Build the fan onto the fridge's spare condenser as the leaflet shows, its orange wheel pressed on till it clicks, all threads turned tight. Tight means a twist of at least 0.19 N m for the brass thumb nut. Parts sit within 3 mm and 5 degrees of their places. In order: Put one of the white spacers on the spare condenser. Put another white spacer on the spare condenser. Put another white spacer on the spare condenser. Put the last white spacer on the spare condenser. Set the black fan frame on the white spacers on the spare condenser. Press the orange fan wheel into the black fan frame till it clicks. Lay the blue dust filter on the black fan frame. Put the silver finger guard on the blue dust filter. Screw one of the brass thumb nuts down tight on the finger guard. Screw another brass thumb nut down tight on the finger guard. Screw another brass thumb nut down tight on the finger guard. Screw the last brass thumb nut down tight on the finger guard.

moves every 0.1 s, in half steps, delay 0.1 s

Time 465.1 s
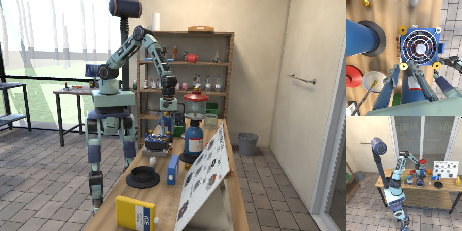C515 R493609582500600500402500482035e451475626

R500498500500390500500
R500500500500392500500
R500500500500392500500e480498474
R500500500502408500478
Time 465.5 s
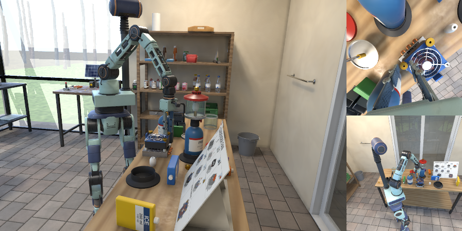C515 R493609582500600500446500416035e446474619

R500500500502482500500
R500500500500564500500
R500500500498604500500
R500500498498612500500
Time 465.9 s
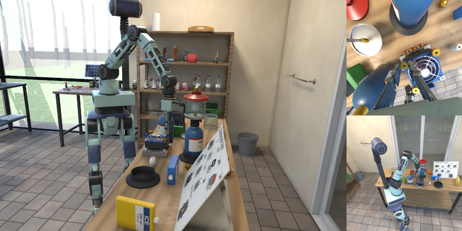C515 R493608582500600500461500408025e445474618

R500500498500610500500
R500500498500610500500
R500500498498612500500
R498500498498604500500
